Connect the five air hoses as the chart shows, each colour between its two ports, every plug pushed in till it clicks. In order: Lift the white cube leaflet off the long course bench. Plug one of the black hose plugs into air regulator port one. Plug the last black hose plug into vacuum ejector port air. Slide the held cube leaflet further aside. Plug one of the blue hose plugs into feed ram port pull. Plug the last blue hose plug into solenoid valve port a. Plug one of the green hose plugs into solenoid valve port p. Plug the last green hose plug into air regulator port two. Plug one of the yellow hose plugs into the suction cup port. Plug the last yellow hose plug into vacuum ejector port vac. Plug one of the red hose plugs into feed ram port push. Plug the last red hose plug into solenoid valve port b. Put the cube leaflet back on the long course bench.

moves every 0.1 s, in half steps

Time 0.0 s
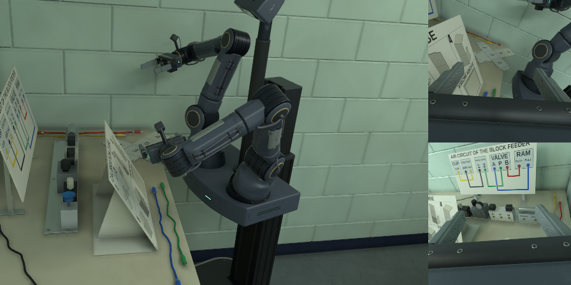C524 R447643720421526444446514583110e531599691 L473662593471521593590473534110e553612566

R501500502 L501498502
R501494502 L501494502
R501480502e500482500 L501480502e500482500
R503464501e500464500 L503464501e500464500
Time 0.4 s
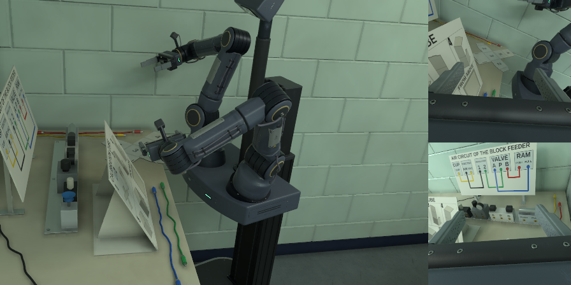C524 R447639720421526444446514583110e532598691 L473659593471520593590473534110e553610566

R503456501e500456500 L503454501e500456500
R501454502e502458499 L501454502e501456502
R501462502e498460501 L501462502e499460498
R501476502e497468502 L501474502e498470497
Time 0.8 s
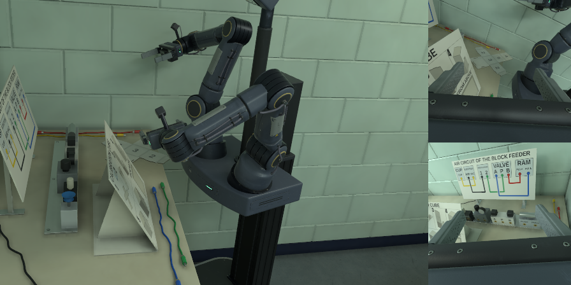C524 R447631720421526444446514583110e532589691 L473650593471521593590473534110e553601566

hold
hold
hold
hold
hold
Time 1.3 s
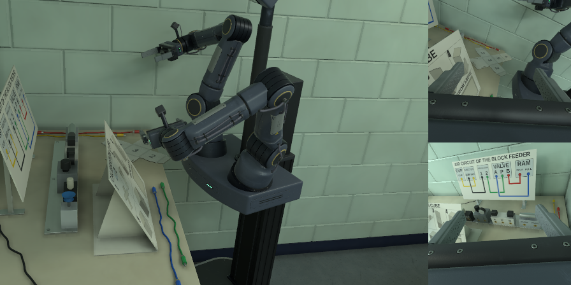C524 R447630720421526444446514583110e531587691 L473649593471521593590472534110e553599566

B501502499
B503508496
L502500499 B506518491
B509528486
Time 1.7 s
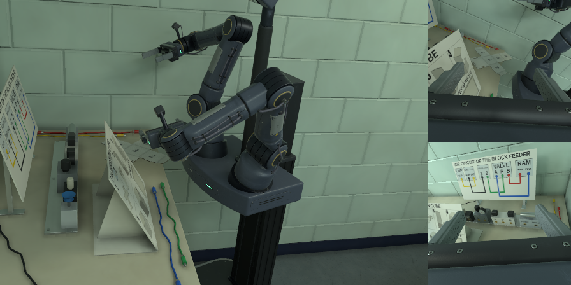C524 R449631719421526445447514583110e533587688 L473649591472521594590473533110e552599562

B513538481
B516545477
B519551474
B521557471
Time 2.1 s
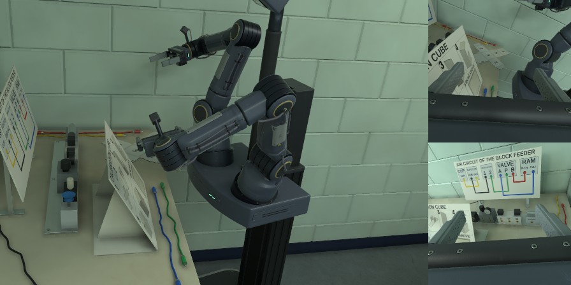C524 R458630705417526451452514587110e539587669 L473649576479521595592473527110e550599542

B522560470
B523563468
B523563468
B522561469
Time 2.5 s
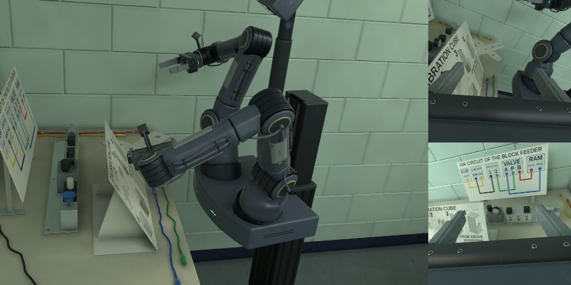C524 R468630685413526459461514591110e546587642 L471650555488521597595473518110e545599514

B521558470
B519554473
B517548476
B514538480
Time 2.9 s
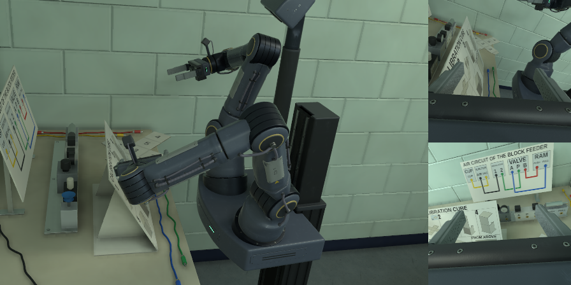C524 R476630666410526466469513594110e549587617 L468650537496520598596472510110e538599490

B511530484
B507522489
B504512494
hold
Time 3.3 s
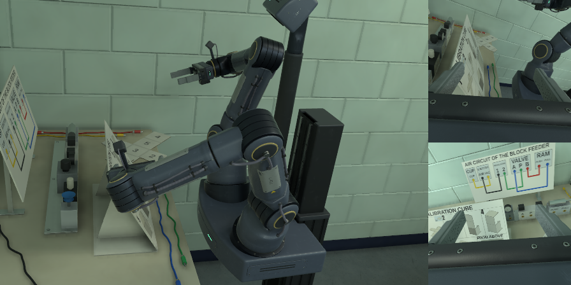C524 R479630659408526469472513595110e550587607 L466650530499520598596472506110e534599481

hold
hold
hold
hold
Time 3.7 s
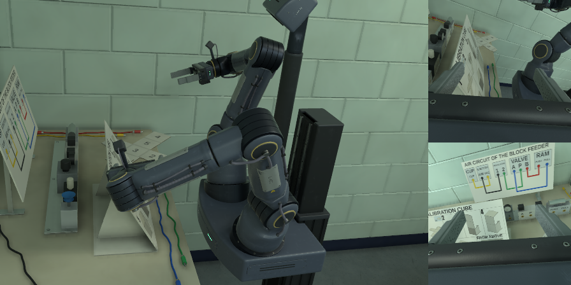C524 R478630660408526469472514595110e550587607 L466650530500521598596472506110e534599481

hold
hold
L486504527493502497460
L467510553489502493460
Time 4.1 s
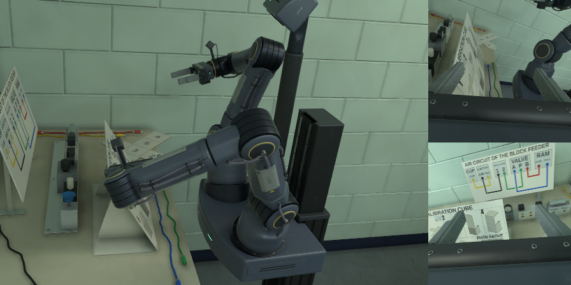C524 R479630659408526469472514595110e550587607 L464650534501524597595471506110e533599481

L453516576478504487460
L445520590469506484500
L438522599465508481500
L437522600464508482500
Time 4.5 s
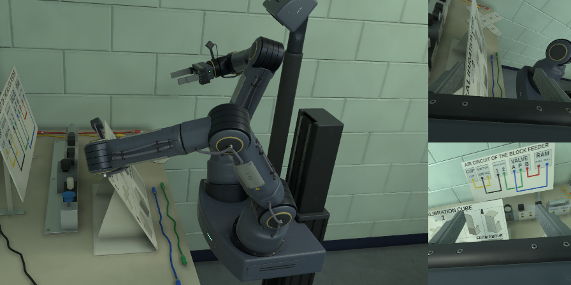C524 R478630660408526470472514595110e550587607 L451655554511544589591460509110e519601489

L435522601462506483500
L436522598462506483500
L439520596465506484460
L444518588467506485500
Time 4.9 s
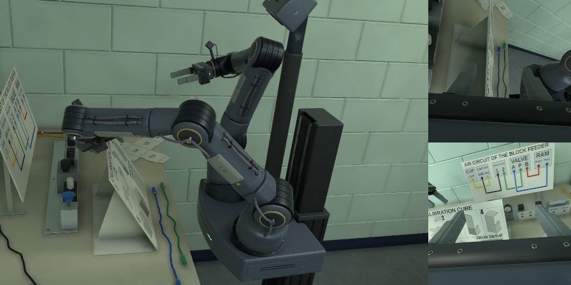C524 R478630660408526470472514595110e550587607 L436660575523564573586452516064e500608508

L452516579472504489500
L462512561482502494500
L481504530
L496500509498500501500
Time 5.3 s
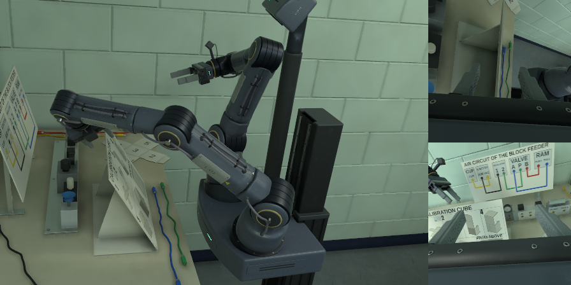C524 R478630660408526469472514595110e550587607 L429662585527571565584450520060e489620525

L503498498
hold
hold
hold
L503496498
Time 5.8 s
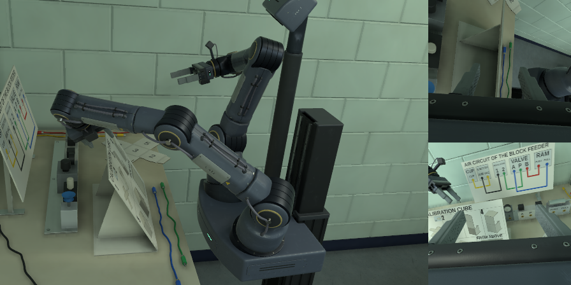C524 R478630660408526469472514595110e550587607 L429662585527571565585451520060e489619525

L505496497
hold
hold
hold
L511518510500500500480
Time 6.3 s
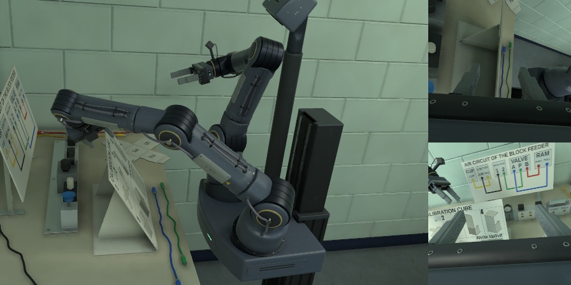C524 R478630660408526469472514595110e550587607 L430662585527571565585451520060e489619525

L521538520
L525546525
L526548527
L521542522
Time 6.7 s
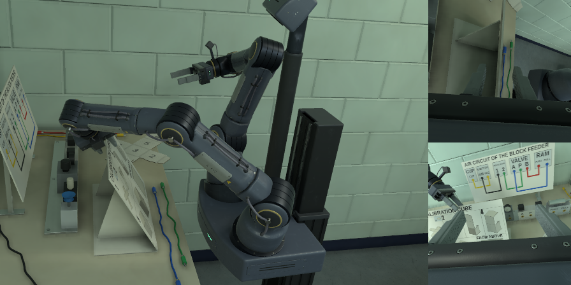C524 R478630660408526469472514595110e550587607 L434672590527571565585450520040e491617525

L517530516502500499460
L511514507
L505504501
hold
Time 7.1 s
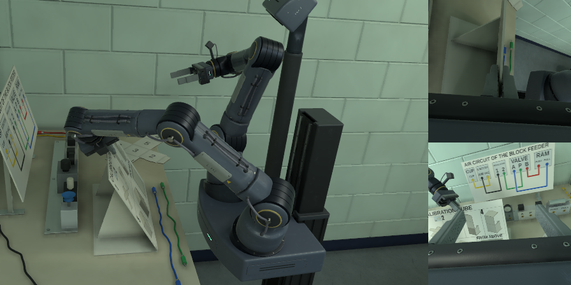C524 R478630660408526469472514595110e550587607 L436676593527571565584450519003e491617525

L503496498
L505478492
R501500495500498500460 L508454486
R495508468499492503460 L518440468
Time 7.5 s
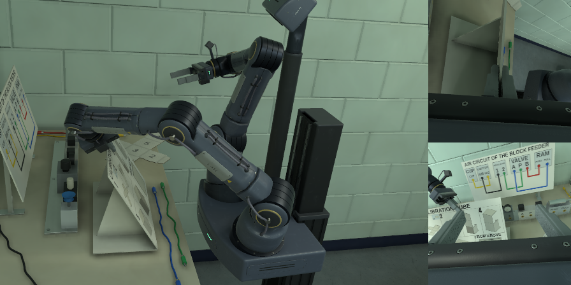C524 R478631660409526469472514595110e550587607 L437672591527571565584450519003e492615524

R485520441500484504460 L527438444
R477526425502478503460 L536452413500498500500
R474528415501474502461 L545470390
R472534405502468499500 L550482378500498500500
